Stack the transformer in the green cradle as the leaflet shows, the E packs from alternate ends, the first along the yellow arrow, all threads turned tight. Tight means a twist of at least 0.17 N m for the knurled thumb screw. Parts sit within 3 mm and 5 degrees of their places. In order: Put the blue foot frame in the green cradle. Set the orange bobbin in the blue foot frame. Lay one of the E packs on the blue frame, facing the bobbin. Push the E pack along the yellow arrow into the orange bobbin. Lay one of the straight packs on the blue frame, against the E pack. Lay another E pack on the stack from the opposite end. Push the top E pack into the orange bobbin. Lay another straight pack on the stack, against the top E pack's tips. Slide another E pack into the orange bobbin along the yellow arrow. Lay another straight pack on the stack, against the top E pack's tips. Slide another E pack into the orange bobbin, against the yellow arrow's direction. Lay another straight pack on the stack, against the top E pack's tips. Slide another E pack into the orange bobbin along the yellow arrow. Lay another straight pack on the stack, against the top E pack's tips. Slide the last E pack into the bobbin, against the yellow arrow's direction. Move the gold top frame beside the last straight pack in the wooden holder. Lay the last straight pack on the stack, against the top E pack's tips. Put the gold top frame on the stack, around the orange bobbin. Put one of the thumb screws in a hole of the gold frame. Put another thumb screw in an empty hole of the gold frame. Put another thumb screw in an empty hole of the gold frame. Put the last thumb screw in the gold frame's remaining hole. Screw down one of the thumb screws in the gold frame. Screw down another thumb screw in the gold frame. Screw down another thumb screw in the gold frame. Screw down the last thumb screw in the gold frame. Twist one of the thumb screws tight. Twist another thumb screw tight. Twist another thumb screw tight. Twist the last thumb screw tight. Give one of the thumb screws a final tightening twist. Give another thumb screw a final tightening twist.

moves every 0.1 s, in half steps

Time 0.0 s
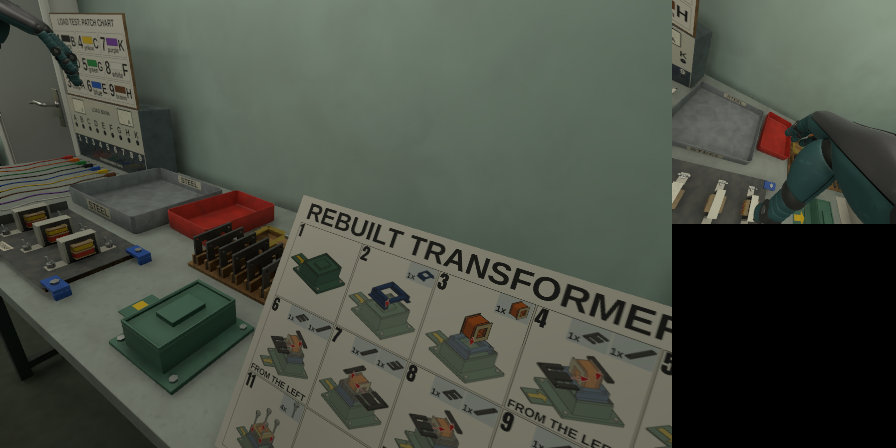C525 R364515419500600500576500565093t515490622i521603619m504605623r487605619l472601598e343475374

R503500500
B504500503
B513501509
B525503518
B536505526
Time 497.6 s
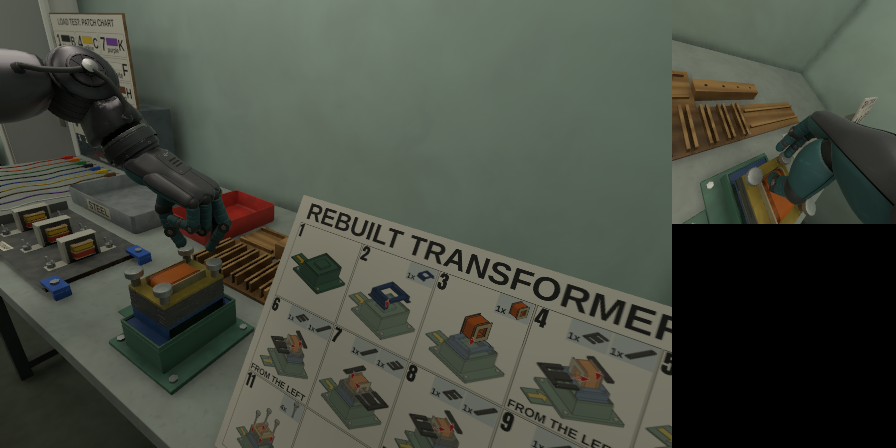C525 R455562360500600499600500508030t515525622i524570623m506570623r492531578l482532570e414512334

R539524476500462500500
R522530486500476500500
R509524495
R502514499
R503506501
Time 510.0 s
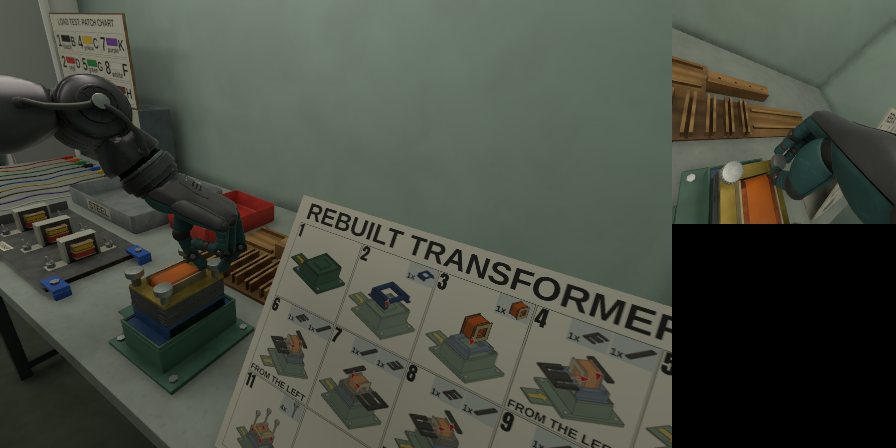C525 R461567357500600500596500527013t515533621i523562623m506560622r492531576l482531568e419517326

R501504502500552500500m500489495r500499496l502500496
R502504503498562501500r500499496l501499496
R502504503498564501500t507525489i497487496r500499496l501499496
R502504503500564500500m499488495r500499496l501499496
R502504503500564500500t512525489i497489497r500499496
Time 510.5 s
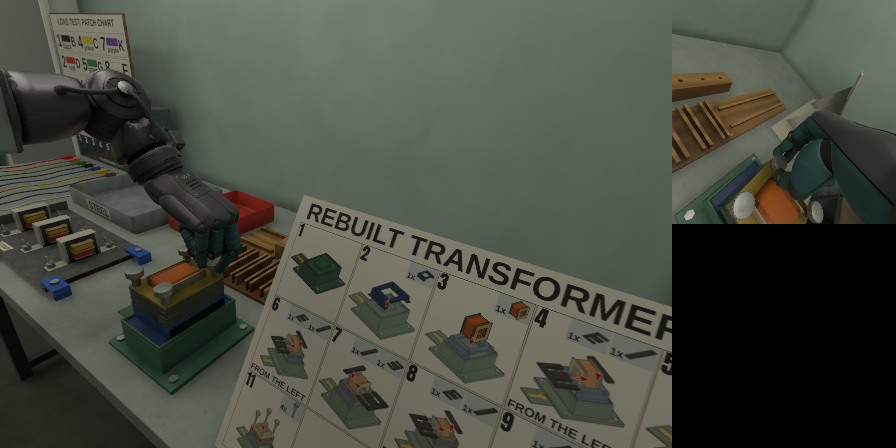C525 R461568357499600501596501472011t509534621i524559622m506561622r492529571l484530562e419517340

R503506505498564501500r500499496l500500498
R505506504498566501500t514526488r500499496l500501498
R504504502498566501500
R503504501498560501500t519526488m500486493r500500496l500501499
R503504501498538501500t522525488l500501499
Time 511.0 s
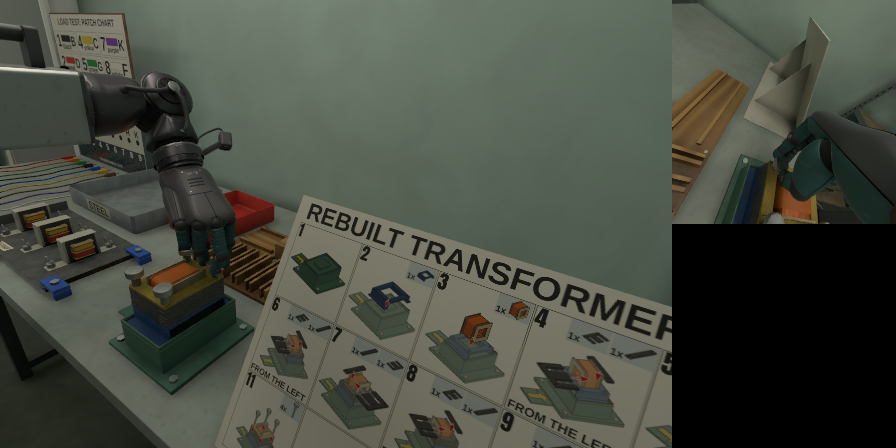C525 R461568358500600500564501424008t503536620i524556622m506562623r492528566l483530558e427517355

hold
Rt524525488m498484492r499501498
hold
Rt515520492i498493498m498488495
Rt507506499i499497499m500497499r500499500
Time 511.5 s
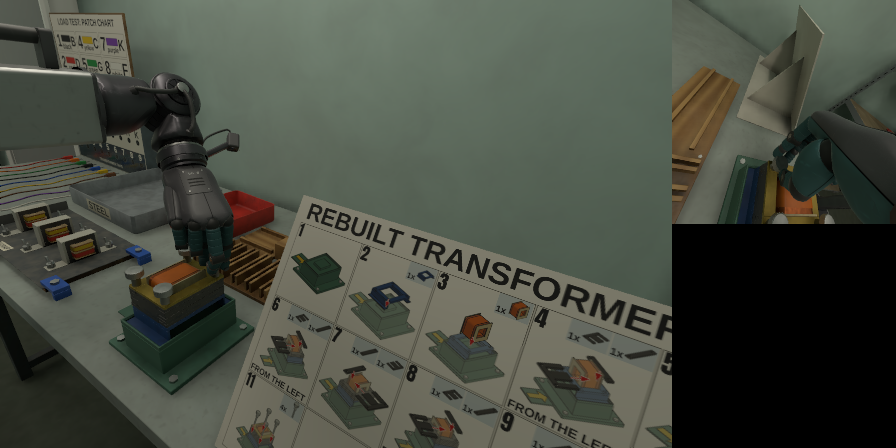C525 R461568357499600500560500420008t503536619i524557622m505561622r492529564l483531557e428517356

Rt500499500i499500500m501501500
Ri500501500m501502500
R502504503500502500500t501499500
R501502502t502499500i500501500m501501500
Rt502497500i500503500m501503500
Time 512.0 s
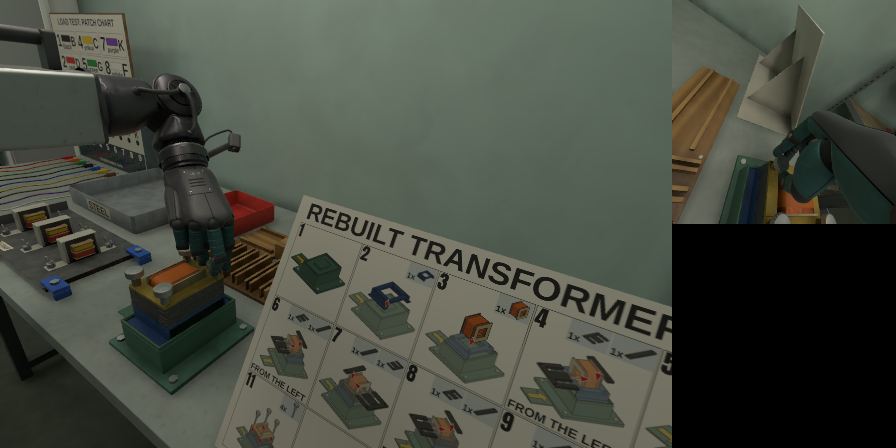C525 R461568358499600500559500420013t502533620i524559622m507564622r492528565l483531557e428517357

Rt506493501i500508501m501507500r500500503l500500502
Rt510489502i500514501m501511500r500501506l500499506
Rt510493502i499510501m500508501l500499508
Rt507497501i499504500m499503500r499503507l500500506
Rm499498501r499502506l500501504
